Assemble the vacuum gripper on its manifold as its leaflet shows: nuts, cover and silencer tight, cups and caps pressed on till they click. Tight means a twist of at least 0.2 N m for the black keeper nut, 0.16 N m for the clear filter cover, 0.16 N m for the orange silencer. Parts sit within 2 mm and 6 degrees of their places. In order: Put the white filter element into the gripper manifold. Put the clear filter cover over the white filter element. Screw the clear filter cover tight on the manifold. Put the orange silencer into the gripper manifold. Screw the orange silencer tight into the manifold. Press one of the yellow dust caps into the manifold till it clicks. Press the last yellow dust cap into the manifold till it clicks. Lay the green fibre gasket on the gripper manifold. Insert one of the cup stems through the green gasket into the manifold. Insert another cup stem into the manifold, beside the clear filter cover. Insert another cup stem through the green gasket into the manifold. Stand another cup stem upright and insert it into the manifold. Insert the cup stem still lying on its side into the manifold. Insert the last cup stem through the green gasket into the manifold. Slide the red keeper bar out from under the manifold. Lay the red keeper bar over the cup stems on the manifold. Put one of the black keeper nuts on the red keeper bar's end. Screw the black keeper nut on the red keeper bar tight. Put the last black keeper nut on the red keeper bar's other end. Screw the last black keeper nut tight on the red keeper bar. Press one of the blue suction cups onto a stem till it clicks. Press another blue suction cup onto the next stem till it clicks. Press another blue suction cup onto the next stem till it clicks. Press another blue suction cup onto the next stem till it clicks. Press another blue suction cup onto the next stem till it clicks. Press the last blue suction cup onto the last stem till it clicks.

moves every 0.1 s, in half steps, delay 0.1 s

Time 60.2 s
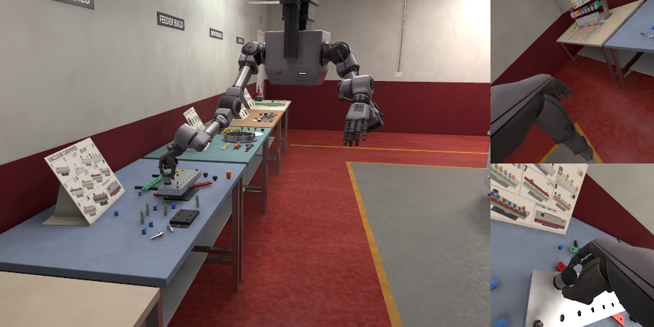C514 R415624690499600500423500564018t514524624i523571625m505544567r489540559l473537554e481552737 L598570626500600500541500591096t515512623i526395624m505394625r484394622l460398603e641563710

R496502501499442499500i500501500
R494502503499414499500t501498500i500499500m500500502r500500502l500500502
R494502503500398500500m500500505r500500505l500500503
R494498500499390501500m500500506r500500505l500500504
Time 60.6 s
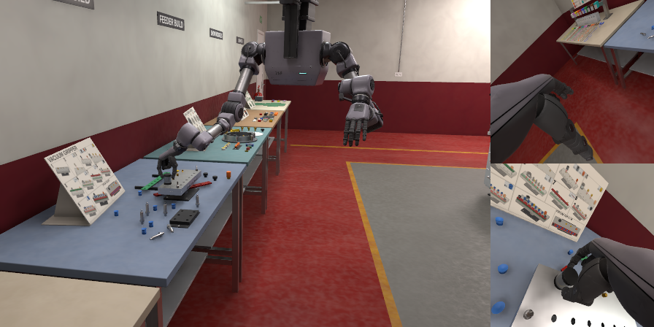C514 R414624690501600500405501532021t514522624i523573625m505543567r489540559l473537555e485561747 L599570626500600500541500591096t515512623i526395624m505394625r484394622l460398603e641563710

R497498500499390501500m500500505r500500505l500500503
R497498500497388500500l500500502
R496500498497388500500
R494498497497390500500m500500501l500500501
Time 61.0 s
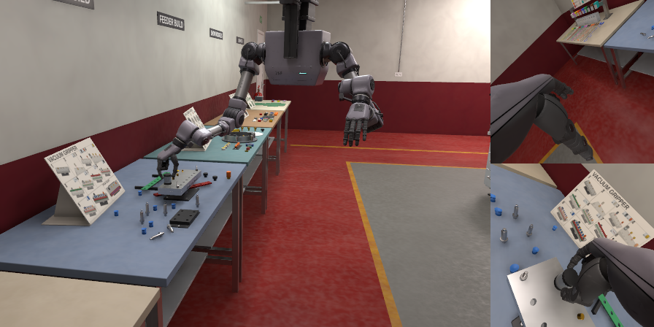C514 R414624690500600501410501456022t515521624i523571625m505543573r489540565l473537559e484570766 L599570626500600500541500591096t515512623i526395624m505394625r484394622l460398603e641563710

R496498496499388499500i500501500
R499498496499388499500
R499498496497388497500
R499498496497388497500
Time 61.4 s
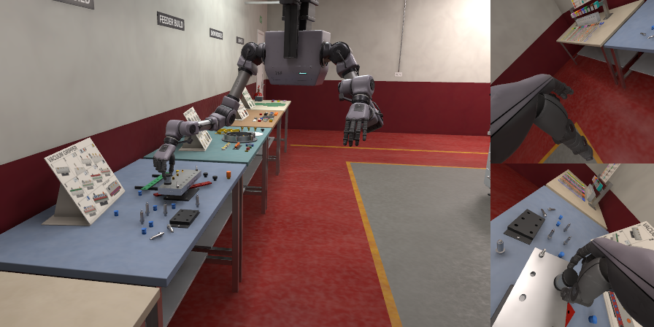C514 R413624689499600502459501409022t515521624i523572625m505543574r489540566l473537559e472567773 L599570626500600500541500591096t515512623i526395624m505394625r484394622l460398603e641563710

R499496496497398497500t501503500i500498500
R502496496499414496500t500506500i499495500
R501496499500438497500t500509500i499491500
R501496499500468497500t500504500
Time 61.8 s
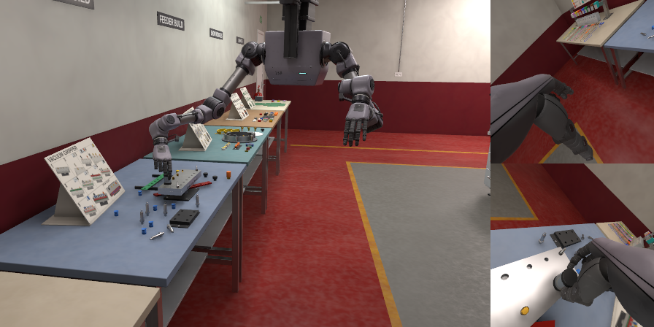C514 R413624689499600500538500407019t515523624i523570625m505543574r489540566l473537560e459555762 L598570626500600500541500591096t515512623i526395624m505394625r484394622l460398603e641563710

Rt501506499i500496499m500500499l500500499
Rt501518495i499486495m500500497r500500498l500500498
Rt503529489i498476489r500500497l500500497
R500500500500508500500t503530489i498475489m500500497
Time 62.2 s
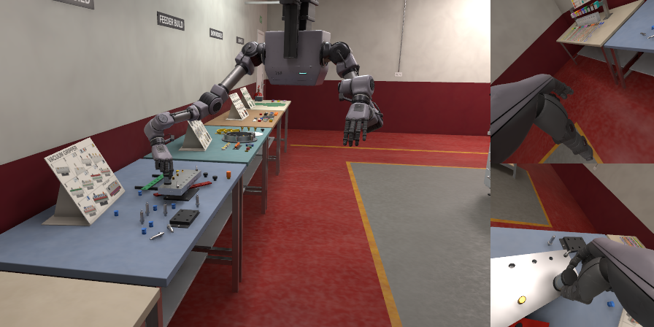C514 R413624689500600500551500414015t515525625i522566625m505543573r489540565l473537559e457550757 L598570626500600500541500591096t515512623i526395624m505394625r484394622l460398603e641563710

R499498499500524500500t504532488i498472488m500500497r500500497l500500498
R499498499500548500500m500500497r500500497l500500498
R497498500500574500500t507531489m500500497l500500498
R499498501499586501500m500500497r500500497l500500498
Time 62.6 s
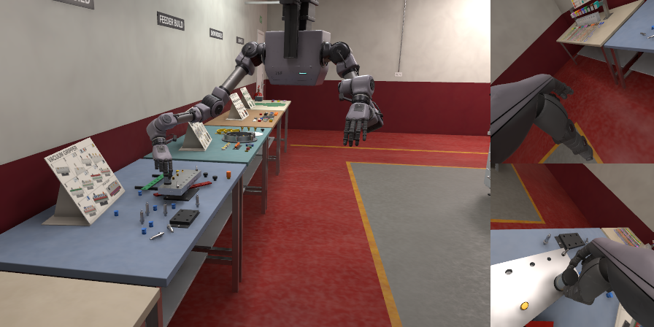C514 R413624689500600500535500406013t512526624i522565625m505543569r489540561l473537556e459556763 L599570626500600500541500591096t515512623i526395624m505394625r484394622l460398603e641563710

R499498501499580501500t508528490i498475490m500500497l500501498
R497498500499568501500t508531488i498472488m500500497r500501497l500501498
R499498499500558500500t508531489m500500497l500501498
R500498500500552500500t508529490i498473489m500501498l500501498
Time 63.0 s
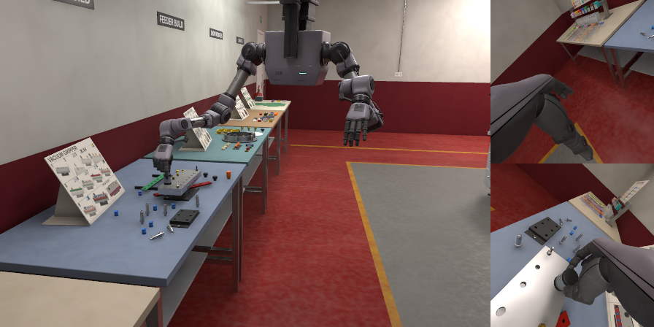C514 R413624689500600500486500401013t512527624i522566625m505543566r489540559l473538554e469565773 L599570626500600500541500591096t515512623i526395624m505394625r484394622l460398603e641563710

R500498500501548501500m500501498r500501499
R500498500501548501500t508531489i498472488m500501499l500501499
R500498500500548500500t508531488r500501499l500501499
R500498500500548500500r500501499
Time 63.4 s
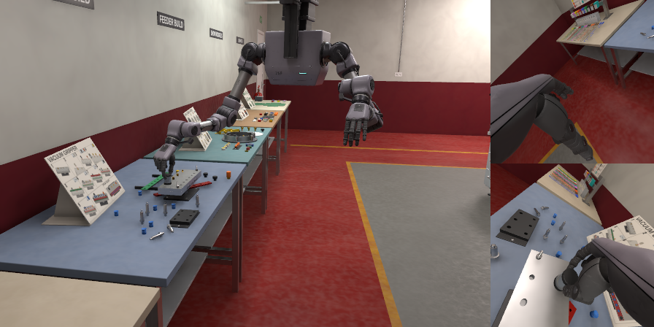C514 R413624690500600500447500415014t513527624i522566625m505545563r488542556l472539551e476569773 L599570626500600500541500591096t515512623i526395624m505394625r484394622l460398603e641563710

R500498500501546501500
R500498500503546500500
R500498500501548499500
R500498500500548500500
